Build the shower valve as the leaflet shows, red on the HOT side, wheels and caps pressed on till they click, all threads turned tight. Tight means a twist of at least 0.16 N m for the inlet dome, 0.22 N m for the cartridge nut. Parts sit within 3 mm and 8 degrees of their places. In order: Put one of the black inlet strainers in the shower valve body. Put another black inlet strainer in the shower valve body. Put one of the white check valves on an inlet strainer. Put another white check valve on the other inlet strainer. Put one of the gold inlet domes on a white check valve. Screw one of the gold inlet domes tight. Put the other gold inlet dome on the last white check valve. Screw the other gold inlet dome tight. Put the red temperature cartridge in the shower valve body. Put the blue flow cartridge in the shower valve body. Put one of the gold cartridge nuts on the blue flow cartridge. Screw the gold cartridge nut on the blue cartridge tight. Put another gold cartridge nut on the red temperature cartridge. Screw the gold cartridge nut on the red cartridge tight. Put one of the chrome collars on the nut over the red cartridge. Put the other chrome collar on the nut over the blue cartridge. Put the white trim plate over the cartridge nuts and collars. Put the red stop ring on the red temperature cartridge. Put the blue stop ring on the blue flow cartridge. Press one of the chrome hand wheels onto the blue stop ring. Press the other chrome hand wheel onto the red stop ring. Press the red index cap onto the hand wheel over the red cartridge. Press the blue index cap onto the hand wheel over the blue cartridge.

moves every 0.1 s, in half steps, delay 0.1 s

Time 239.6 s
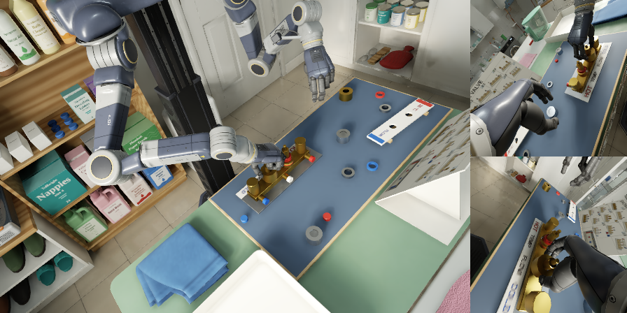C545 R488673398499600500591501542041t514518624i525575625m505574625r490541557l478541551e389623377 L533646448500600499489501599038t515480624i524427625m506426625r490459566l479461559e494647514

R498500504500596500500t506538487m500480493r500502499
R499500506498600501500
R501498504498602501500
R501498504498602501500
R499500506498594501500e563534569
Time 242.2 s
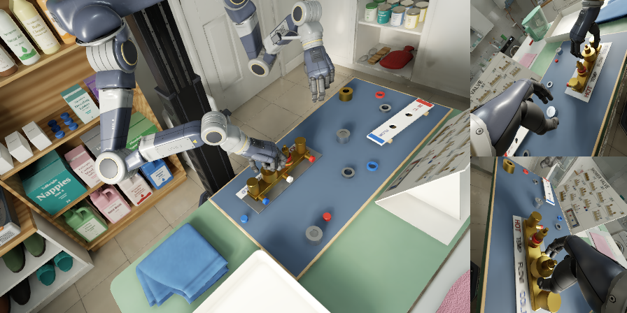C545 R488671399499600500599501517053t515513624i524581625m507581626r490541565l478540558e386632388 L533646447500600499489501599038t515480624i524427625m506426625r490459566l479461559e495647514

R502496499502398499500l501499501
R503498501502404499500
R502508503502438499500
R499518503
R498514504
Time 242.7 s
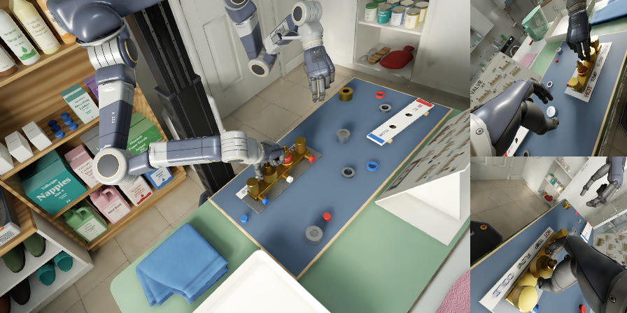C545 R488672399500600500561500579053t515513624i524581625m507581626r490541566l479539560e398619373 L533646448500600500489500599038t515480624i524427625m506426625r490459566l479461559e494647514

hold
hold
R500500500
Rt500504500i500496500m500495500
Rt500505500i500495500
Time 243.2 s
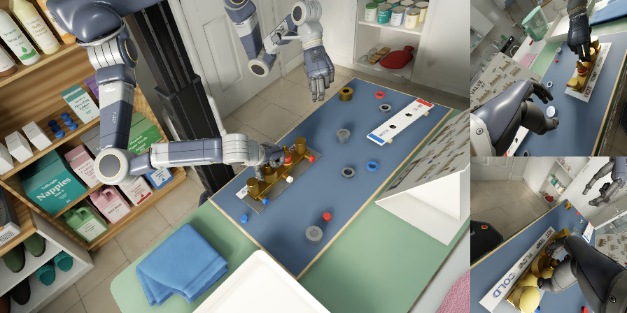C545 R488673399500600500561500579053t515513624i524581625m507580626r490541566l479539560e398620373 L533646448500600499489501599038t515480624i524427625m506426625r490459566l479461559e494647514

Rt500505500i500495500m500494500
Rt500499500i500495500m500494500
Rt500501500i500499500m500499500
R498500501500502500500t501515498i499493499m500493498r500500498l500500499
Rt502531493i498487497m499487495r500500497l500500497
Rt504540488i498482496m499482493l501500497
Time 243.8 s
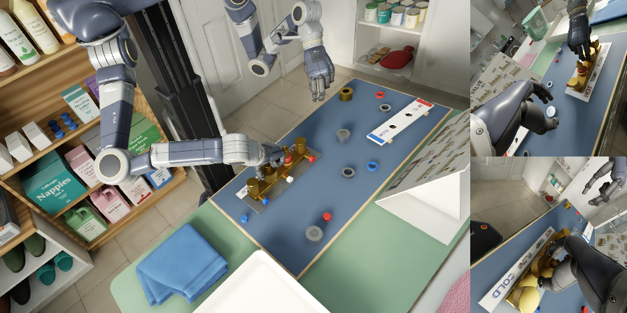C545 R488673399500600500562500579044t515516624i524575625m507575626r490541565l479539559e398620373 L533646448500600499489501599038t515480624i524427625m506426625r490459566l479461559e494647514

Rt504538488r500500497
R498498501t505539487i498480495m500480493r500500497l501501497
R498498501500504500500
R498498501500512500500r500500497l500500498
R497498502500526500500r500500497l500500498
